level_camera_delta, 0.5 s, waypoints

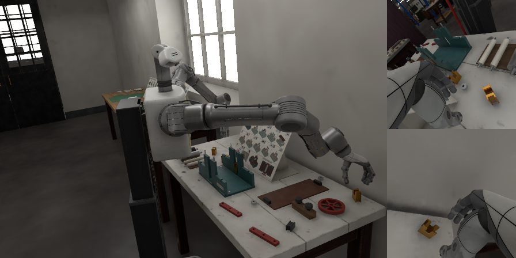R 623 679 1170, -1 100 0, 100 1 -9, 54, tips 13 16 134, 25 86 135, 6 86 135, -11 87 131. L 128 660 1885, 1 100 -1, 11 1 99, 39, tips 14 -23 134, 25 -78 135, 7 -78 135, -12 -79 131. Base. Camera 794, -3 31 95, 99 11 0

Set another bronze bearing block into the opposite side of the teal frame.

R522524521500502498499t500500500i500500500m500500500r500500500 L499532571501476501499t500500500i500499500m500500500r500499500 B500500500
